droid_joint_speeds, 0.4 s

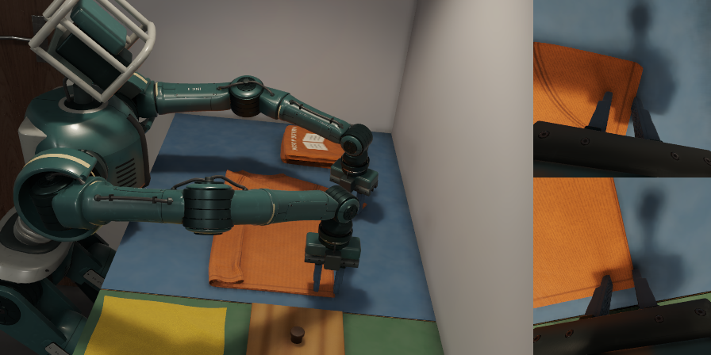R joints 107 19 -122 66 -65 74 -51, 578 -151 815, 0 -1 -100, 100 -1 0, 31. L joints 97 10 -111 40 100 -82 -92, 650 170 818, 10 15 -98, 85 -52 1, 30. Torso joints 248. Base. Camera 445 -1215 1708, -1 86 -51, 100 6 8

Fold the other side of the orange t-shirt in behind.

[-0.03, -0.01, 0.00, -0.02, -0.01, -0.02, 0.00, 0.72, -0.04, -0.02, 0.00, -0.05, -0.01, 0.02, -0.03, 0.72, 0.000, 0.000, 0.000, 0.000]
